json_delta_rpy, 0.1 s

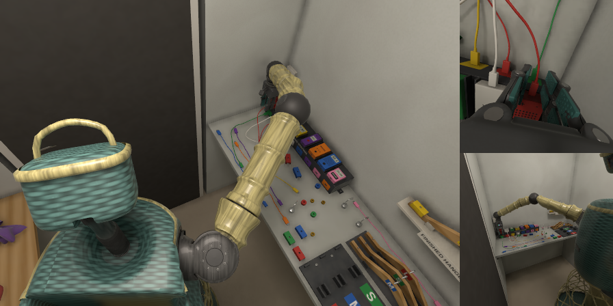R 949 -502 100, 0 0 -100, 90 44 0, 30. Base. Camera -158 -211 1180, 58 -6 -81, -2 -100 6

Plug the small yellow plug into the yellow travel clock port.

{"arm": {"position": {"x": 0.1, "y": 0.7, "z": 7.7}}}
